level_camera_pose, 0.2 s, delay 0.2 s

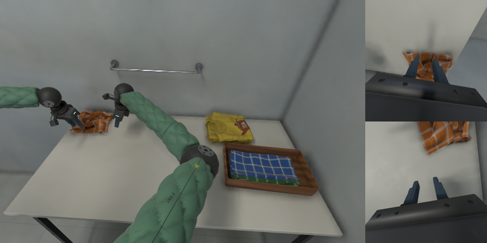R -331 633 748, -35 93 10, 6 -8 100, 36. L -540 635 725, 11 96 25, -98 6 21, 34. Base. Camera 745, 1 64 77, 100 -2 0
R417658437465593510506492600036 L365659431511596525402506521034 B500500500

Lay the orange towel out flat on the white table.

R399666446460591510505491599036 L349667438510596525401507511034
